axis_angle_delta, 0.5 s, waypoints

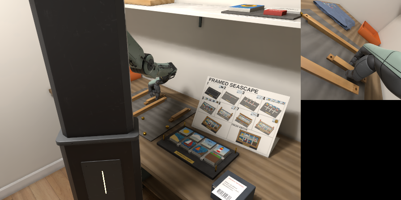R 661 -247 33, 0 -1 -100, 78 62 0, 7, tips 20 38 149, 21 76 151, 8 52 89, -13 48 80. Base. Camera -776 -137 782, 88 -5 -47, -7 -100 -3

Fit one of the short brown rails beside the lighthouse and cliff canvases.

position: 0.0 0.0 2.0; gripper: 0.0; thumb: 0.1 1.0 -0.3; index: 0.1 -1.0 -0.3; middle: 0.0 0.0 -0.7; ring: 0.0 0.0 -0.6
base: 0.0 0.0 0.0
